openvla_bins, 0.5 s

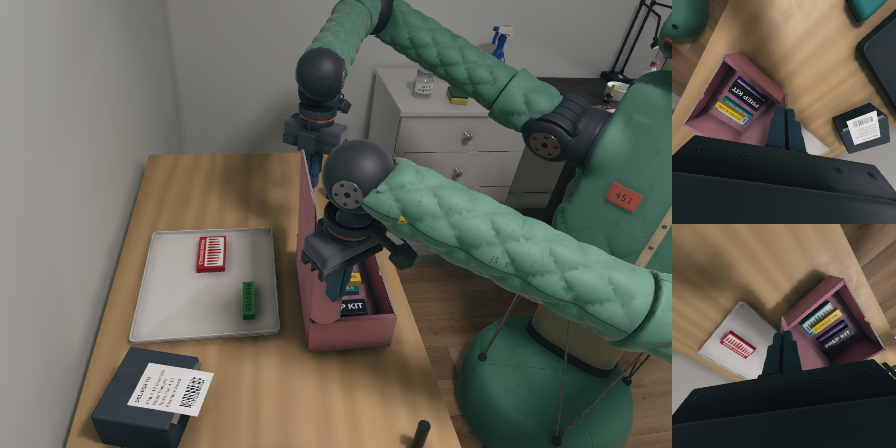R -48 -87 937, -11 83 55, 93 28 -25, 2. L 0 98 703, -13 74 66, -77 35 -54, 2. Base. Camera 702, 8 -79 -61

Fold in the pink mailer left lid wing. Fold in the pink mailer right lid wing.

141 134 122 123 183 172 1 137 122 138 133 72 85 1 128 128 128
